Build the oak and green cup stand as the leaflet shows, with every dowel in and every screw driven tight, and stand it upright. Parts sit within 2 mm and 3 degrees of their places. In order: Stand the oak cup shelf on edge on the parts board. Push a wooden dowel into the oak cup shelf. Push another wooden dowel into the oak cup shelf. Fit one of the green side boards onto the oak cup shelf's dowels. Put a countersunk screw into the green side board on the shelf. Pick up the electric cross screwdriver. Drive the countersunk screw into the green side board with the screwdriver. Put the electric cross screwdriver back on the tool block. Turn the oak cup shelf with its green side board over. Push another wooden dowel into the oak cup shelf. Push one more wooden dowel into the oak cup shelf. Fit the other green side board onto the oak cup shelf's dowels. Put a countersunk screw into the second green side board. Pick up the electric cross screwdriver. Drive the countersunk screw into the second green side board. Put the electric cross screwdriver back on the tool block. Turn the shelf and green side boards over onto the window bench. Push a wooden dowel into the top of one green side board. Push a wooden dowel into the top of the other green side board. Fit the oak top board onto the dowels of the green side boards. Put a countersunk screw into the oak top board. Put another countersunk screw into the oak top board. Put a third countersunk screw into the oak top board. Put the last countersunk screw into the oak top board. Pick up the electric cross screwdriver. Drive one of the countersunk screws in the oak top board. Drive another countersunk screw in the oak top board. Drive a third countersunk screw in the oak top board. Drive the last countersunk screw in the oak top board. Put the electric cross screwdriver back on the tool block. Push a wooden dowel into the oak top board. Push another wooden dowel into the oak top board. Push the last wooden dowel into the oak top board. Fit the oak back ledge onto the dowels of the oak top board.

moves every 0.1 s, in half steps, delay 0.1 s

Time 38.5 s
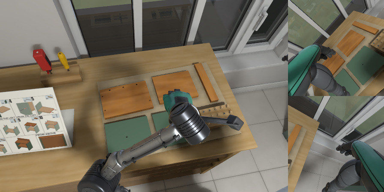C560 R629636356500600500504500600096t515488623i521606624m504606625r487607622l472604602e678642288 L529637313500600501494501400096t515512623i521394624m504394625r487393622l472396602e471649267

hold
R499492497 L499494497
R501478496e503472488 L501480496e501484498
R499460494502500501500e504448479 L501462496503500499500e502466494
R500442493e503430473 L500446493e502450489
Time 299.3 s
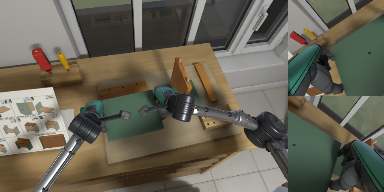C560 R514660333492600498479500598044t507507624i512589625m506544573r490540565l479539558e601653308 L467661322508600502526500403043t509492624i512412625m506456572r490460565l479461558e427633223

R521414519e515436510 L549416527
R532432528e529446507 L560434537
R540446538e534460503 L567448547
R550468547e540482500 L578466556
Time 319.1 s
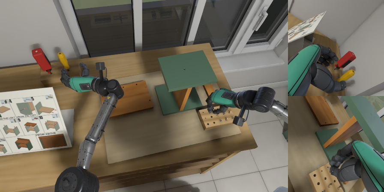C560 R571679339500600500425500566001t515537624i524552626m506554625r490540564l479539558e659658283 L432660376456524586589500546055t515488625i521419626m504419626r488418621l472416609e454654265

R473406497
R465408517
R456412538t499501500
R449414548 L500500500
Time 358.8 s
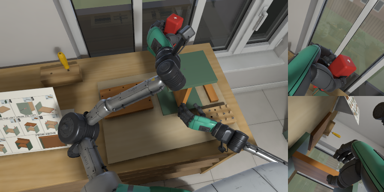C560 R548683344477519596403500477045t515517625i521577626m504576625r488577622l472579609e654673260 L521610376549538578581513443037t519482625i521430626m504430626r487431622l472435609e450643303

L402524515492482526500t502482496i499509498r500502499e450496463
L401526516492482526500e453496462
L401526516492482526500e456496461
L401524516495482526500e460496462
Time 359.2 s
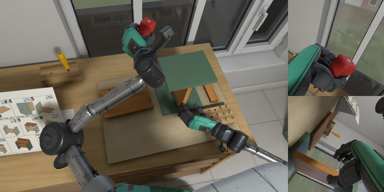C560 R548683343478519596403500477045t515517625i521577626m504576625r488577622l472579609e654673260 L500617380531550581584526452037t520481625i521429626m504430626r487431621l473435609e440643295

L401526516495482526500e465496463
L402528517495482523500e470498466
L402524517497482519500e473498465
L401528516500480514500e476502467
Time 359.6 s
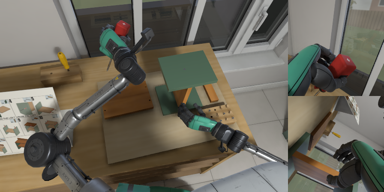C560 R548683344478519596403500477045t515517625i521577626m504576625r488577622l472579609e654673260 L478622384511557582584539462037t520481625i520429626m504430626r487431621l473435609e432642287

L400526513503478509500e479500470
L400530513506476502500e481504471
L399526515513474494500e487504477
L401530516517472489500e489506481
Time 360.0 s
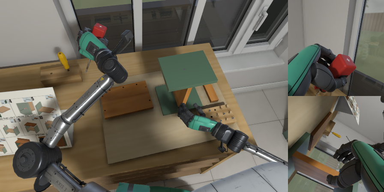C560 R548683344478519596403500477045t515517625i521577626m504576625r488577622l472579609e654673260 L456629387494556583586545475037t520481625i520429626m504430626r487431621l473435609e427642280

L401530516519472486500e493506486
L401530516520472484500
L400528513520472484500
L402530515520472484500
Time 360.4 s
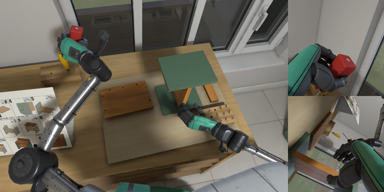C560 R548683344478519596403500477045t515517625i521577626m504576625r488577622l472579609e654673260 L435635391482546587592538498037t520481625i520429626m504430626r487431621l473435609e425644277

L401528516521472483500
L402528517521472483500t500483497m500505498r500501500
L401528516520472484500e515510522
L402528517520472484500e518508526
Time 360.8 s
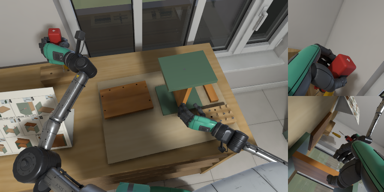C560 R548683344478519596403500477045t515517625i521577626m504576625r488577622l472579609e654673260 L413642395470536588594525522037t520481625i520429626m504430626r487431621l473435609e427647278

L404528516521472483500
L411530516520474484500
L422530513516478487500
L451536509511484490500
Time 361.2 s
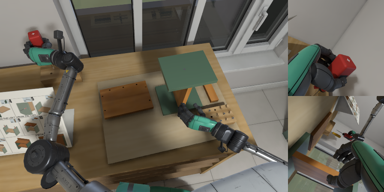C560 R548683344478519596403500477045t515517625i521577626m504576625r488577622l472579609e654673260 L392648399457528586590510542037t520481625i520429626m504430625r487431621l473435609e432649285

L479540503
L497528501
L501508498
hold
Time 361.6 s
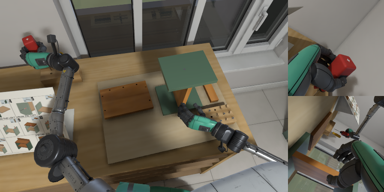C560 R548683344478519596403500477045t515517625i521577626m504576625r488577622l472579609e654673260 L385656400452526584587504548037t519481625i520429626m504430625r487431621l473435609e435652288

hold
hold
hold
L501500498499500502500
L501500498495500504500
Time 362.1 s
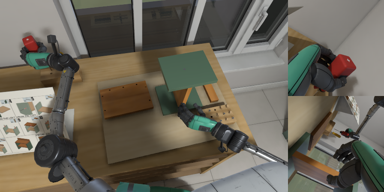C560 R548683344478519596403500477045t515517625i521577626m504576625r488577622l472579609e654673260 L385656400452526584587504548037t519481625i520429626m504430625r487431621l473435609e435652288

L500502500492500504500
L500502500494500506500
L503506499
L503512499
